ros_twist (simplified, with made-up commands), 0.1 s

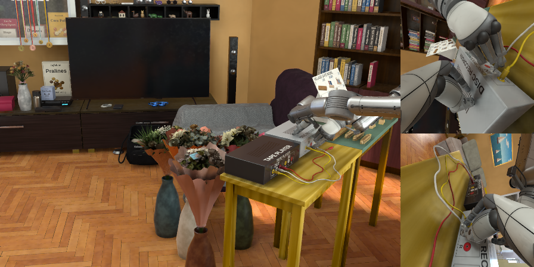R 682 -194 49, 58 8 -81, 10 98 16, 0, tips 17 40 134, 18 62 137, 7 48 68, -11 47 60. L 776 -174 106, 58 -6 -81, 11 99 0, 7, tips 16 -33 135, 17 -66 135, 6 -47 80, -11 -44 71. Base. Camera 9 1738 795, 54 -77 -33, -82 -58 1

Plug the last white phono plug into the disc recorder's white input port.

right_twist: {linear: {x: 0.000, y: 0.000, z: 0.000}, angular: {x: 0.00, y: 0.00, z: 0.00}}
right_gripper: {position: 0.000}
right_thumb: {thumb_x: 0.000, thumb_y: 0.000, thumb_z: 0.000}
right_index: {index_x: 0.000, index_y: 0.000, index_z: 0.000}
right_middle: {middle_x: 0.000, middle_y: 0.000, middle_z: 0.000}
right_ring: {ring_x: 0.000, ring_y: 0.000, ring_z: 0.000}
left_twist: {linear: {x: 0.000, y: 0.000, z: -0.007}, angular: {x: 0.00, y: 0.00, z: 0.00}}
left_gripper: {position: 0.007}
left_thumb: {thumb_x: 0.000, thumb_y: 0.000, thumb_z: 0.000}
left_index: {index_x: 0.000, index_y: 0.000, index_z: 0.000}
left_middle: {middle_x: 0.000, middle_y: 0.000, middle_z: 0.000}
left_ring: {ring_x: 0.000, ring_y: 0.000, ring_z: 0.000}
cmd_vel: {linear: {x: 0.000, y: 0.000}, angular: {z: 0.00}}
